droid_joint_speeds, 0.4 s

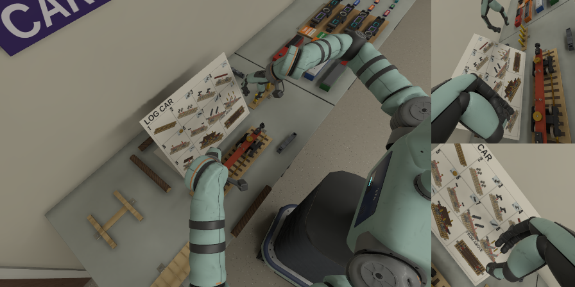R joints 86 60 -52 112 98 -111 103, 531 -149 1091, 3 0 -100, 100 0 3, 25, tips 13 20 104, 20 58 106, 6 58 105. L joints 78 68 -45 108 121 -84 24, 492 152 1092, 0 0 -100, -53 85 0, 0, tips 18 -37 67, 15 -40 105, 5 -37 62. Torso joints 236. Base. Camera 329 367 1711, 29 -40 -87, -85 -53 -4

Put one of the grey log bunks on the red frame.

[0.01, -0.01, -0.01, -0.01, 0.00, -0.01, 0.01, 0.68, 0.000, 0.000, 0.000, 0.000, 0.000, 0.000, 0.000, 0.000, 0.000, -0.01, 0.01, 0.01, 0.00, 0.01, 0.01, -0.02, 1.00, 0.000, 0.000, 0.000, 0.000, 0.000, 0.000, 0.000, 0.000, 0.000, 0.000, 0.003, -0.273, 0.425]
